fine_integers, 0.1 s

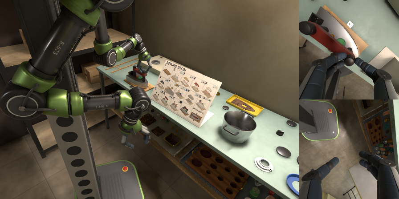R 161 -217 152, 31 1 -95, 95 4 31, 49, tips 0 -34 146, 12 32 147, -12 32 147. L 389 452 145, -1 0 -100, 87 -50 -1, 21, tips 0 22 144, 12 -15 146, -12 -18 146. Base. Camera 13 -731 775, 28 76 -59, 95 -31 4
16111,-21674,15189,20134,20949,3274,4927,0,-3392,14581,1151,3245,14669,-1151,3246,14669,38912,45248,14504,-27192,-15672,91,2062,0,2159,14435,1151,-1459,14569,-1151,-1767,14643,0,0,0

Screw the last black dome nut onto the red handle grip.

16115,-21670,15194,20124,20945,3262,4953,0,-3419,14585,1152,3282,14674,-1152,3282,14674,38927,45281,14571,-21394,-22908,9,1996,0,2084,14407,1152,-1471,14560,-1151,-1790,14638,-2,21,0
